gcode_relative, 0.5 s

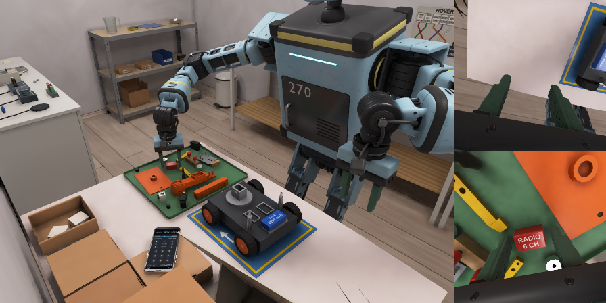R 434 -388 825, 0 0 -100, 89 -46 0, 56. L 364 336 1052, 0 1 -100, 2 -100 -1, 55. Base. Camera 945 579 1517, -55 -66 -51, -76 65 -2

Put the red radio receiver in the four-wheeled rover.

T1 G91 G1 X-0.1 Y0.0 Z-0.3 A0.0 B0.0 C0.0 S0.0
